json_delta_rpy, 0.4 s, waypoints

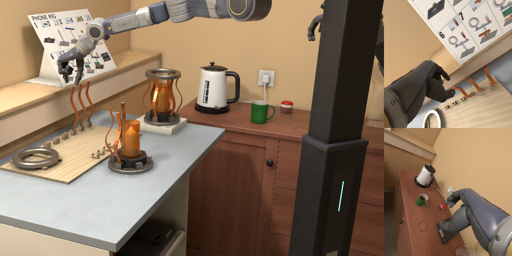R 404 -337 382, 20 0 -98, 98 0 20, 46, tips 15 16 124, 23 77 125, 6 77 125, -10 41 66, -21 39 59. L 625 611 224, 4 4 -100, -73 -68 -6, 15, tips 15 -26 125, 15 -68 126, 6 -44 74, -10 -40 66, -22 -39 59. Base. Camera -1107 981 637, 84 -43 -32, -44 -90 4

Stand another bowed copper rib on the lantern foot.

{"right": {"position": {"x": 0.1, "y": 0.0, "z": 0.1}, "rotation": {"roll": 0.0, "pitch": 0.1, "yaw": -0.1}, "thumb": {"thumb_x": -0.5, "thumb_y": -0.7, "thumb_z": -0.1}, "index": {"index_x": 0.0, "index_y": 0.6, "index_z": 0.0}, "middle": {"middle_x": -0.1, "middle_y": -0.6, "middle_z": 0.1}, "ring": {"ring_x": 0.0, "ring_y": 0.0, "ring_z": 0.1}, "little": {"little_x": 0.3, "little_y": 0.0, "little_z": 0.0}}, "left": {"position": {"x": -1.1, "y": 0.4, "z": -26.9}, "rotation": {"roll": 0.0, "pitch": -0.3, "yaw": 0.0}, "grip": 0.00, "thumb": {"thumb_x": 0.1, "thumb_y": -10.7, "thumb_z": 0.1}, "index": {"index_x": 0.0, "index_y": 11.1, "index_z": 0.2}, "middle": {"middle_x": -0.4, "middle_y": -0.1, "middle_z": -1.0}, "ring": {"ring_x": 0.0, "ring_y": 0.1, "ring_z": -0.5}, "little": {"little_x": 0.5, "little_y": 0.1, "little_z": 0.0}}, "base": {"forward": -0.1, "left": 0.3, "turn_left": 0.0}}
